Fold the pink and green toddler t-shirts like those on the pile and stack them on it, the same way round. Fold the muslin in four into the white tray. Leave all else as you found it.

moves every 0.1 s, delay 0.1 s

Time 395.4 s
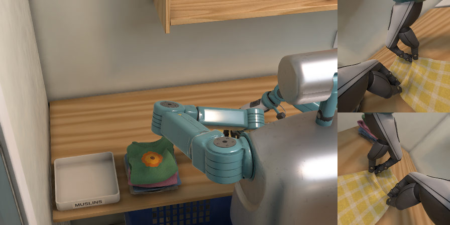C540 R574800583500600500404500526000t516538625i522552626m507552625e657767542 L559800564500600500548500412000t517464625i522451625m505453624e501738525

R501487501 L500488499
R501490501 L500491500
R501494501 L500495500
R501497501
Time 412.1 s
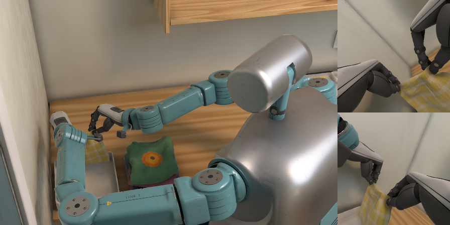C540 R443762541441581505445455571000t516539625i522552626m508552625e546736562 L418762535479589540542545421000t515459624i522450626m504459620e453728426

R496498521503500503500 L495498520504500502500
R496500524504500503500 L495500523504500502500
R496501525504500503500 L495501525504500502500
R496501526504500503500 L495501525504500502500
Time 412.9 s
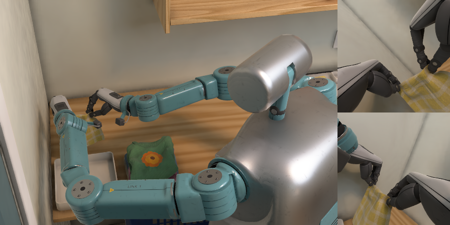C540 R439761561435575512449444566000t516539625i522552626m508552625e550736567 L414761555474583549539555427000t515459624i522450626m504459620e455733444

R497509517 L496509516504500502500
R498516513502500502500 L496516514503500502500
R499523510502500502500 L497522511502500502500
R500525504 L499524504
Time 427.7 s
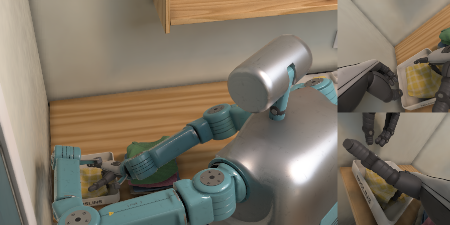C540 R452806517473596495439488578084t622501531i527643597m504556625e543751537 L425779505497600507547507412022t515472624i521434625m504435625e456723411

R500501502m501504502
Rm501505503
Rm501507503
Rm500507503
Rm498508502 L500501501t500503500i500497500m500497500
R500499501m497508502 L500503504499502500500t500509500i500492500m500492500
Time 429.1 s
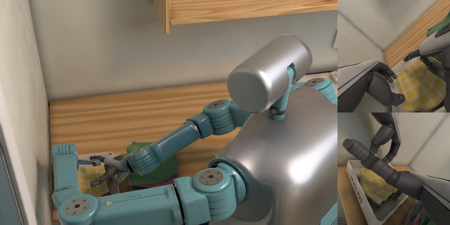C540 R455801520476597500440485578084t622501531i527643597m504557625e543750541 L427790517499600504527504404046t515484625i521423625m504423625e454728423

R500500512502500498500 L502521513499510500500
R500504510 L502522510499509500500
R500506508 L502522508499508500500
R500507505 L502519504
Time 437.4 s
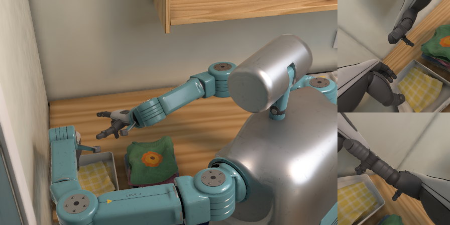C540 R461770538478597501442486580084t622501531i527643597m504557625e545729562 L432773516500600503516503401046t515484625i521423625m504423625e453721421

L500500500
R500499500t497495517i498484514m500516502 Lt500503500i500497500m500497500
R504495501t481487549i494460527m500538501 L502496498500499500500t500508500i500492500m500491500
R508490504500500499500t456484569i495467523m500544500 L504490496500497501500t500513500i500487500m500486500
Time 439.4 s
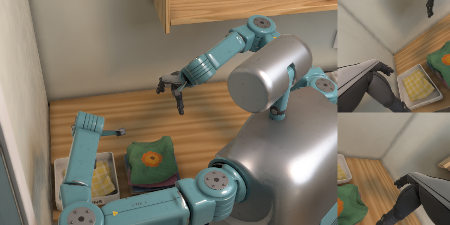C540 R504749560494600507442491581096t515488623i521606624m504606625e573704589 L444750503498600505543505410096t515512623i521394624m504394625e457713406

hold
hold
L500500500500499500500
hold
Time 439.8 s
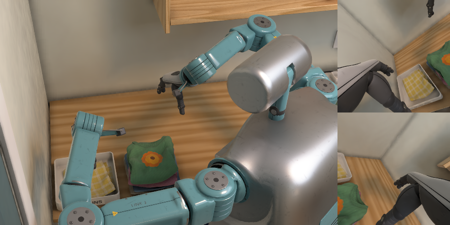C540 R504749560495600507442491581096t515488623i521606624m504606625e573703589 L444750503498600505543505410096t515512623i521394624m504394625e457713406

L500500500500500500500
hold
hold
hold
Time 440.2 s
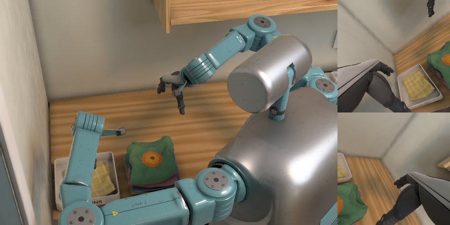C540 R504749560495600507442491581096t515488623i521606624m504606625e573703589 L444750503498600505544505410096t515512623i521394624m504394625e457713406

hold
hold
hold
hold
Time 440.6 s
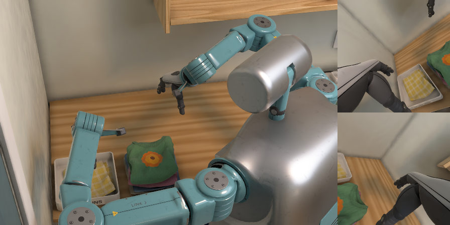C540 R504749560495600507442491581096t515488623i521606624m504606625e573703589 L444750503498600505544505410096t515512623i521394624m504394625e457713406

hold
hold
hold
hold
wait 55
done
